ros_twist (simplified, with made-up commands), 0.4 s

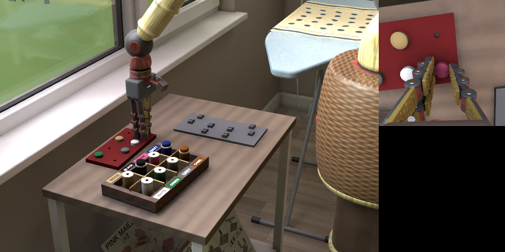R 701 145 773, -1 0 -100, -10 -99 0, 23. Camera -85 1468 1541, 39 -81 -44, -90 -43 -1

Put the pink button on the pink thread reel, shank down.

twist: {linear: {x: -0.002, y: 0.003, z: 0.041}, angular: {x: 0.00, y: 0.00, z: 0.00}}
gripper: {position: 0.016}
